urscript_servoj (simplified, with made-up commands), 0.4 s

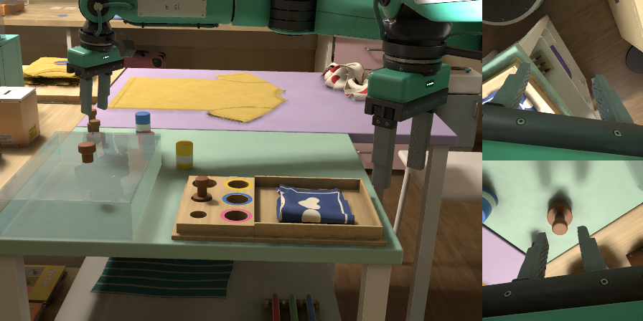R joints 92 29 -92 36 -94 86 -138, 825 -425 83, 11 -8 -99, 59 81 0, 35. L joints 118 40 -101 132 111 -82 41, 388 128 160, 0 0 -100, 73 68 0, 74. Torso joints 468. Base. Camera 640 801 424, -9 -93 -35, -100 8 2
right: servoj([1.6144, 0.5121, -1.6001, 0.6234, -1.6359, 1.4953, -2.4016])
right: rq_move(173)
left: servoj([2.0644, 0.7053, -1.7630, 2.3048, 1.9341, -1.4301, 0.7182])
left: rq_move(84)
set_torso([0.468])
set_base([0.000, 0.000, 0.0000])

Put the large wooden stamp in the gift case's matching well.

right: servoj([1.6133, 0.4923, -1.6034, 0.5714, -1.6415, 1.4859, -2.4403])
set_base([0.000, 0.000, 0.0004])
